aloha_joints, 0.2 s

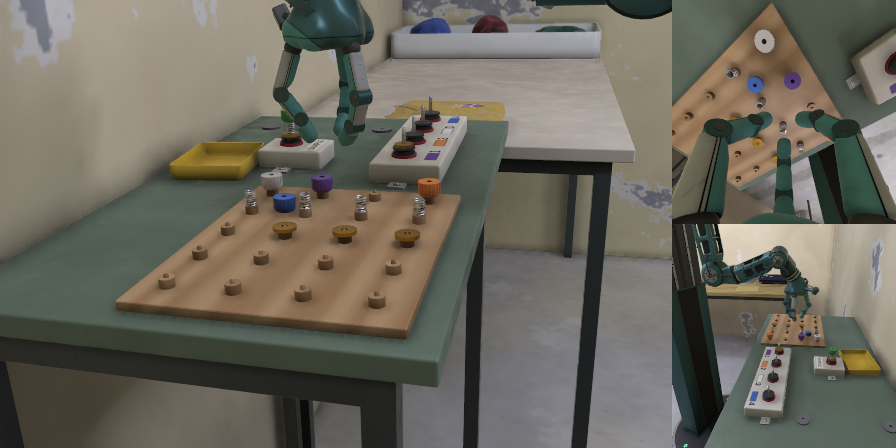R joints -12 -2 114 18 -77 152, 409 105 107, 0 0 -100, -75 -66 0, 33, tips 0 -25 152, 21 12 153, -21 12 153. Torso joints 828. Base. Camera -68 785 292, 54 -77 -34, -83 -56 -4
[-0.212, -0.029, 1.988, 0.323, -1.336, 2.660, 0.22, 0.000, -0.025, 0.152, 0.021, 0.012, 0.153, -0.021, 0.012, 0.153, 0.828, 0.000, 0.000, 0.000]

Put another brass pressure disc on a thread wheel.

[-0.368, 0.007, 1.935, 0.269, -1.292, 2.751, 0.22, 0.000, -0.024, 0.152, 0.021, 0.012, 0.153, -0.021, 0.012, 0.153, 0.828, 0.000, 0.000, 0.000]
